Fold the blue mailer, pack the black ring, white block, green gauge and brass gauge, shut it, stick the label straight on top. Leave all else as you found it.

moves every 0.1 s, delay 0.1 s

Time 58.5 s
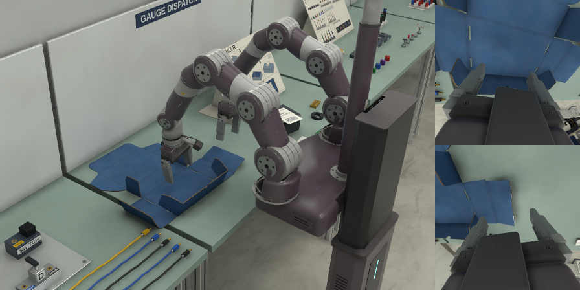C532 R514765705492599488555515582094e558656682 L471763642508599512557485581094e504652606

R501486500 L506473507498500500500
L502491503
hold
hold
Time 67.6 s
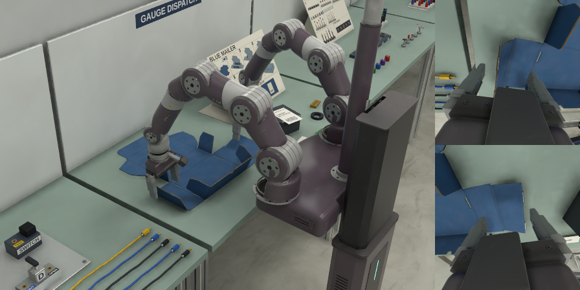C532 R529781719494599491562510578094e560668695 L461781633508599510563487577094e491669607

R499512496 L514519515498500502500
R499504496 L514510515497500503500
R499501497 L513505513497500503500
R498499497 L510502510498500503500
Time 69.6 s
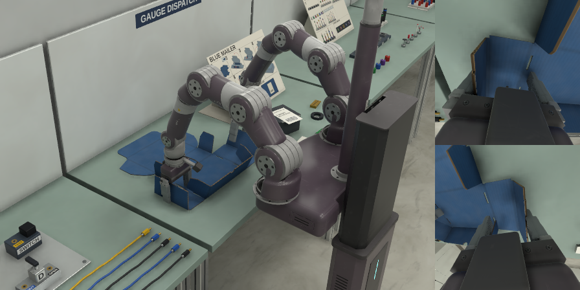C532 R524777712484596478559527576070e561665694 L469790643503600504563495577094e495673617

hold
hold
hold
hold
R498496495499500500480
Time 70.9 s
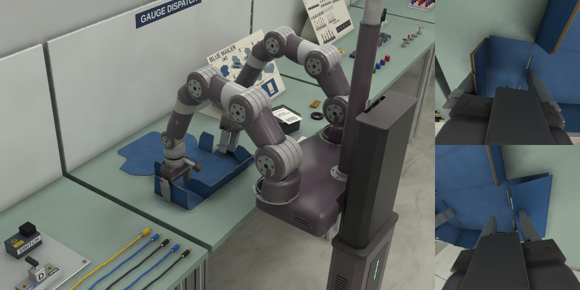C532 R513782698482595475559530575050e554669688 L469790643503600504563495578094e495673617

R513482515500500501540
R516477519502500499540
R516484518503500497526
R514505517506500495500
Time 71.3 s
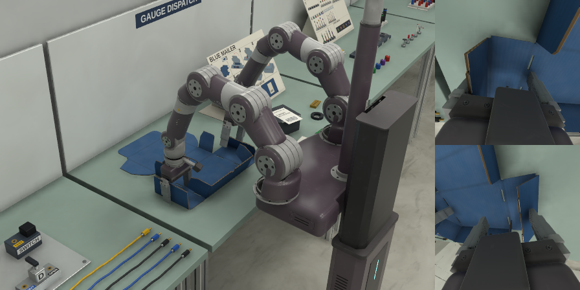C532 R518776705483596478559528576094e558664689 L470790643503600504563495577094e495673617

R512525514510500492500 L499497498501500499500
R504534504511500491500 L493483492505500496500
R496532494511500492500 L488469485509500492466
R493519490508500494500 L489467485512500490500
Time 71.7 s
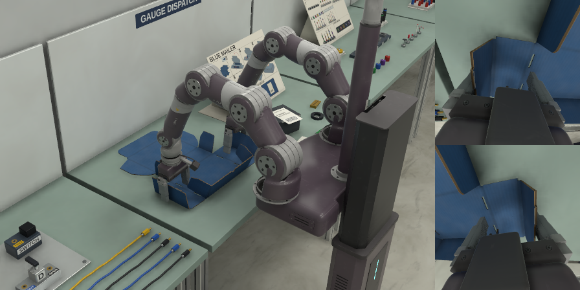C532 R520789708495600492561510578094e552672689 L467783640509599511562485577079e493669610

R494506490505500497500 L493471489512500490471
R497501494 L499479497508500493500
L505488505504500497500
L513497515501500499500
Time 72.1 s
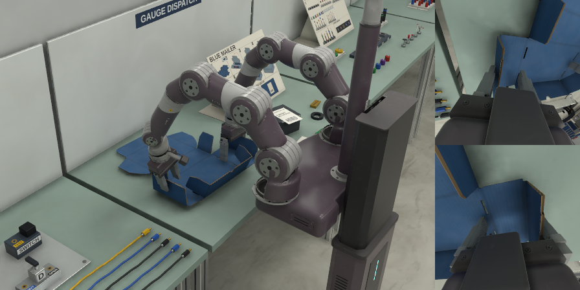C532 R518790705497600496562505579094e549673686 L466774638519595524560469574050e492664603

L519503522
R501499500 L520509522
L518515519
L514519514
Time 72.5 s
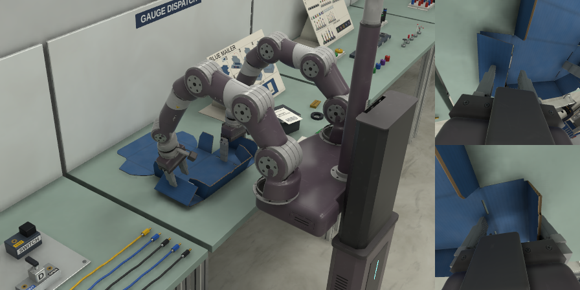C532 R518790705497600496562505579094e549673686 L473778648519595523560470574050e495667610

L509517508
L498499497
L488481485500500500540
L485477481499500501540
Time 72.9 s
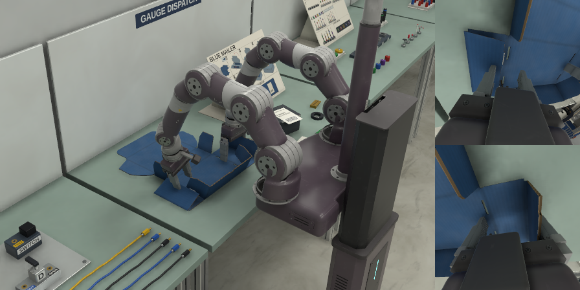C532 R518790705497600496562505579094e549673686 L473779647519595523560470574050e494667610

L485484481497500503540
L487505482494500505514
L489525485491500507500
L496533495489500509500
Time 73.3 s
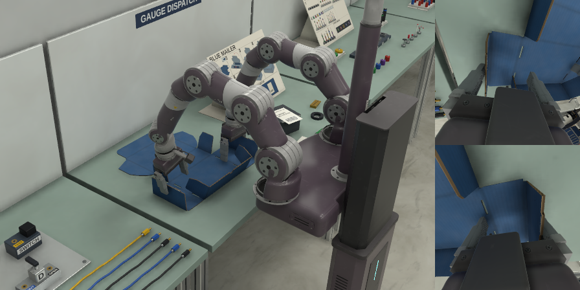C532 R518790705497600496562505579094e549673686 L467780639513598515562480576094e493667608

L505532506490500509500
R500499498 L510520510493500506500
R500499497 L510508510496500504500
R500499497 L506501506
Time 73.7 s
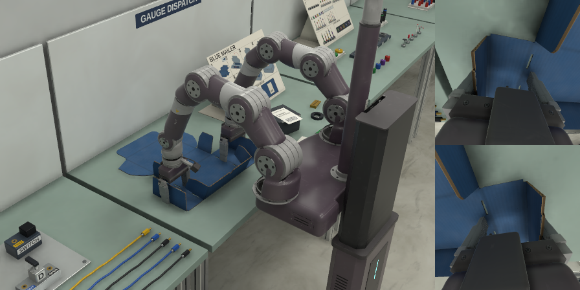C532 R518790705497600496562505579094e549673686 L469790642504600504563494578094e494673616

L504500503
hold
hold
R497499495498500501500 L504498504
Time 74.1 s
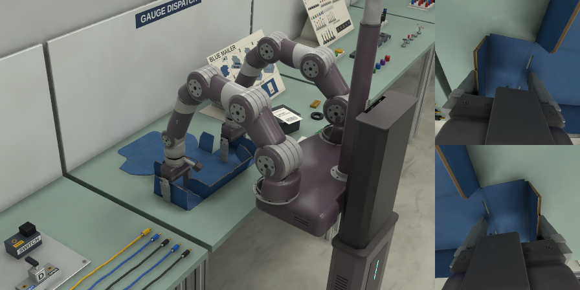C532 R518790705498600497562504579094e549673686 L469790643502600503563497578094e495673617

R496498494 L505496505502500499500
R495494494497500503500 L505492505504501498500
R495488493495500504500 L505488505505501496500
R494484492494500505500 L506484507506500495500
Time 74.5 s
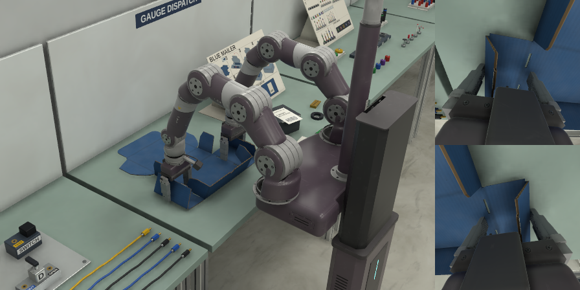C532 R518788705496600495562506578094e550671686 L470787643504600505563494578094e496671616

R494481491494500505500 L507482508506500495500
R492480489493500505500 L509481509507500495500
R493482490493500506500 L508482508507500494500
R503492503494500505500 L498492496505500495500
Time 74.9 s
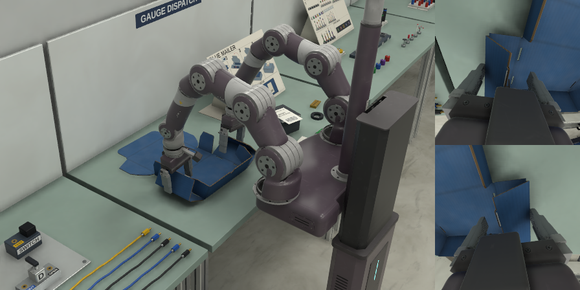C532 R517780703492599489561513578094e552666685 L471779645508599511562487577094e497666614

R514504517 L486504482
R514519518501500499500 L485518482499500501500
R508530509505500496500 L494529490496500504500
R499524497505500497500 L504524501496500504500
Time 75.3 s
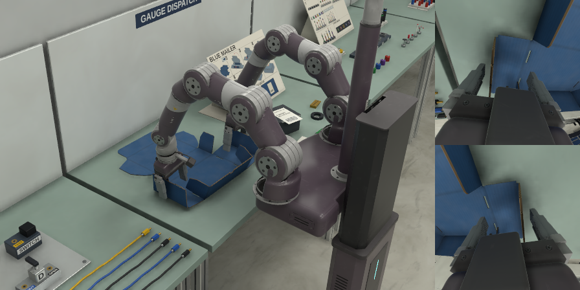C532 R521785708492599488561515578094e555668690 L467784640509599511562485577094e493668610

R492512488503500498500 L510512510497500503500
R491503486 L511503512
R493500489 L509500509
R496498493500500501500 L505498505501500499500
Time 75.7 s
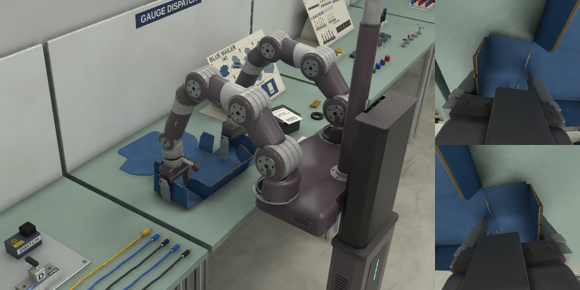C532 R518789705495600492562510578094e550673687 L470789643506600507562491578094e495672616

R496497494498500502500 L505497505503500498500
R496492493495500504500 L506492506505500496500
R495486491493499505500 L507486507506500495500
R493484489493500506500 L508484509507500494500
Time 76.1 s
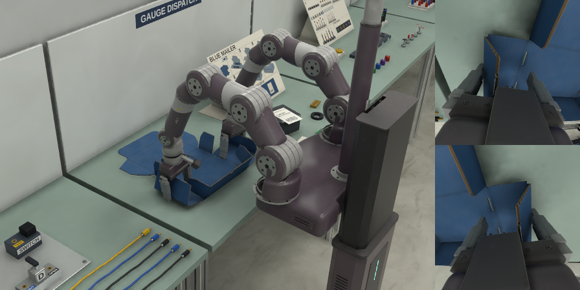C532 R517785704491599489561514578094e552670687 L470784644508599511562486577094e495670614

R492484488493500506500 L510484510507500494500
R490484486492500505500 L511484512507501494500
R489483486492500505500 L511484513507501494500
R489486485494499504500 L512485514505500495500
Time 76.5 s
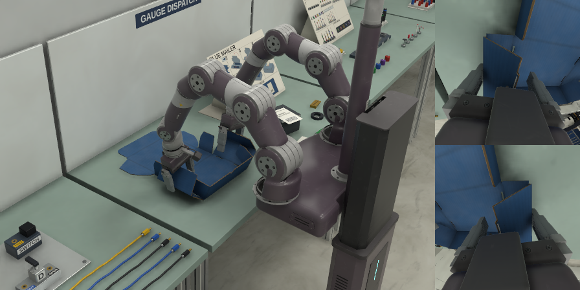C532 R514779700486597481560524576094e554666686 L473778648515597518561476575094e496666612

R490489484 L514489514
R490494483502500499500 L514494515499500501500
R493497488506500496500 L510497510495500505500
R509497510504500497500 L492497489496500504500
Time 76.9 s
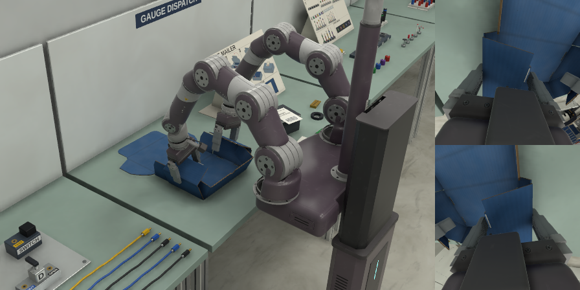C532 R510775694486597481560524577094e553664682 L478774654515597519561476576094e500664614

R524492531502500499500 L475493469
R524479530503500497500 L476479471497500502500
R516466518505500495500 L487464482494500504500
R509466508504500497500 L499455496495500504500
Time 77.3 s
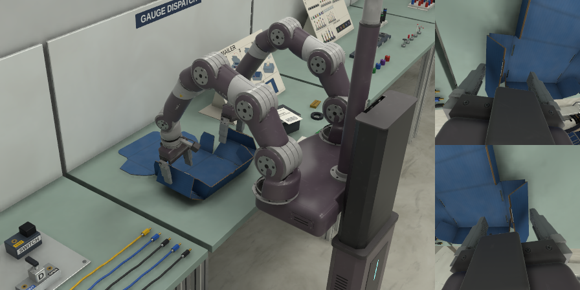C532 R517767704491599487561516578094e559657683 L470766644510599512562484577094e501657608

R504473502502498499500 L508456509497501503500
R498478502503488500500 L520473524496501503500
R494481503505477501500 L529493537495500503500
R488487505506469503500 L533504542495500503500
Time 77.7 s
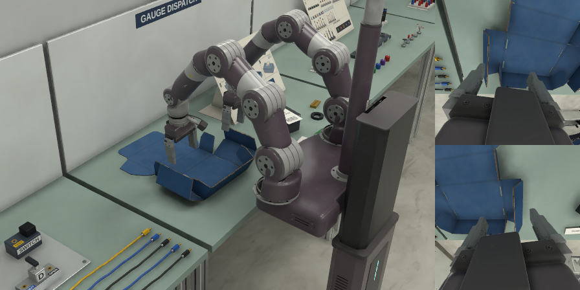C532 R517757705492599490550512585094e561652680 L476754651505600507563491577094e508650609

R482494507507464503500 L533507541496500504500
R481501507507462502500 L527506533497500503500
R480504506508462502500 L520504523498500502500
R480505506508462501500 L511502511499500501500
